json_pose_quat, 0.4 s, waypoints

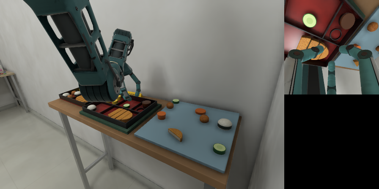R 407 173 93, 2 -31 -95, 6 -95 31, 43, tips 0 -30 153, 25 15 153, -25 15 152. Base. Camera -25 -260 345, 71 60 -38, 61 -78 -9
{"arm": {"position": [0.407, 0.173, 0.093], "rotation": [0.158, 0.987, 0.030, 0.003], "gripper": 0.043, "thumb": [0.000, -0.030, 0.153], "index": [0.025, 0.015, 0.153], "middle": [-0.025, 0.015, 0.152]}, "base": [0.000, 0.000, 0.000]}

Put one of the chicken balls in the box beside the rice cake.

{"arm": {"position": [0.524, 0.057, 0.071], "rotation": [0.016, 0.996, 0.092, -0.001], "gripper": 0.042, "thumb": [0.000, -0.029, 0.153], "index": [0.025, 0.015, 0.152], "middle": [-0.025, 0.014, 0.152]}}
